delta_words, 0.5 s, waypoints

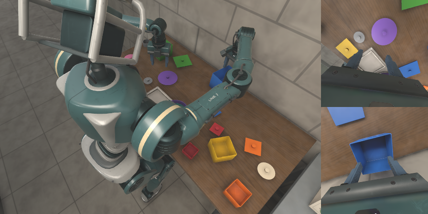R 361 663 687, 0 100 0, -51 0 86, 74. L -20 646 730, 0 100 0, 98 0 -22, 66. Base. Camera 811, -2 83 56, 100 2 0

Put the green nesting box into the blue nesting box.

R down 2 tipaway 0 L left 20 up 13 away 195 ccw 13 B500500500
